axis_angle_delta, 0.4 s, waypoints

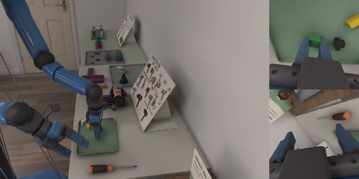R 486 -328 214, 68 13 -72, -73 21 -65, 94. L 497 -29 43, 0 0 -100, -5 100 0, 25. Base. Camera 711 -944 802, -3 87 -49, 100 4 1

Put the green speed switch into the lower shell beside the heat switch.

right position: 0.0 0.0 0.0
left position: -0.6 4.2 5.0; rotation: 0.00 0.01 1.00 26.1; gripper: 0.0
base: 0.0 0.0 0.0
